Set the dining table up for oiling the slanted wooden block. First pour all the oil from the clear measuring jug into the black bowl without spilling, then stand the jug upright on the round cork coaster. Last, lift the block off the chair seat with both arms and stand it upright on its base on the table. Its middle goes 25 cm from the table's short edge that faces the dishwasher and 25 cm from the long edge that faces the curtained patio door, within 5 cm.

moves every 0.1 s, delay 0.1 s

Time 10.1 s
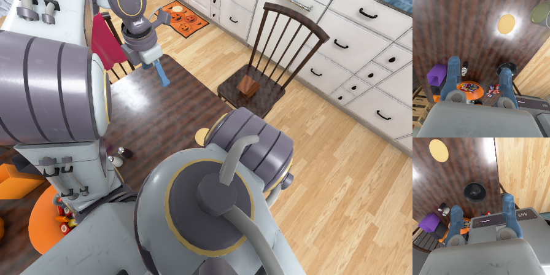C569 R509583258500600500569500428072e526530201 L466587328500600500569500428072e466530270 E546569

hold
B501503496
B504511485
B508523470
B512534456
B515542444
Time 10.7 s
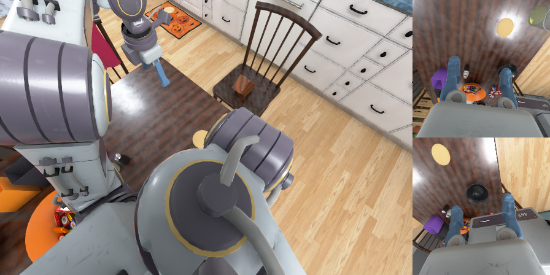C569 R512578264500600500567500426072e528525206 L471582335500600500567500426072e469525275 E546569

B518547436
B520551431
B521552429
B520550431
B518546437
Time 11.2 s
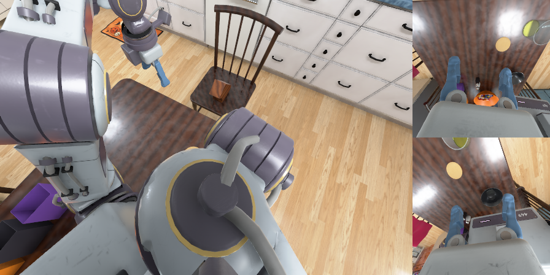C569 R509583262500600500567500426072e526530203 L467587333500600500567500426072e466530272 E546569

B515540446
B512532457
B508522470
B504511484
B500506491
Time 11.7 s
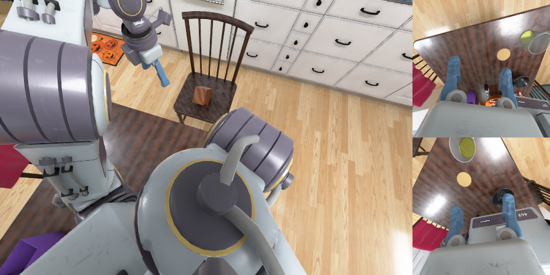C569 R506580258500600500569500428072e522527201 L462584328500600500569500428072e462528269 E546569

B498511485
B496523471
B495535456
B495545444
B495552435
